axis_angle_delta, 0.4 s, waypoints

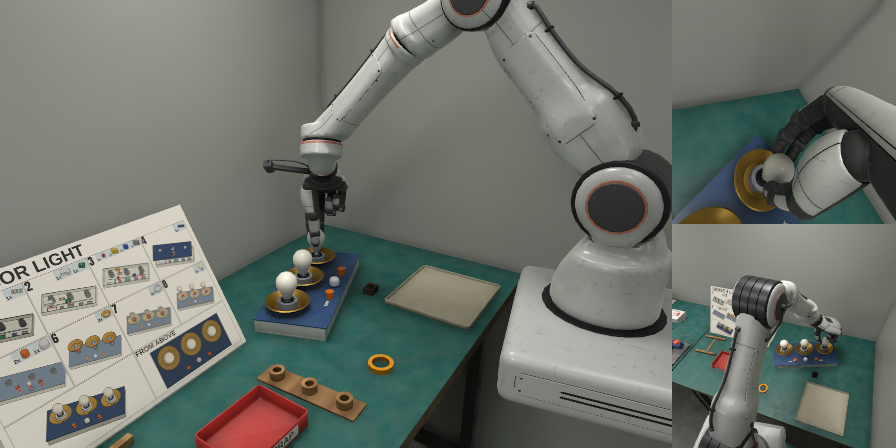R 676 -241 109, 1 1 -100, 43 -90 -1, 36, tips 21 36 177, 33 92 178, 9 93 178, -15 60 79, -31 59 72. Base. Camera 151 775 594, 39 -84 -37, -91 -41 -1

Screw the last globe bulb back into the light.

position: 0.1 -0.2 0.1; rotation: -0.01 0.01 -1.00 43.2; gripper: 2.1; thumb: 0.2 2.0 -0.5; index: -0.1 -0.9 -0.3; middle: -0.1 -0.8 -0.3; ring: 0.0 0.0 0.0; little: 0.1 0.0 0.1
base: 0.0 0.0 0.1
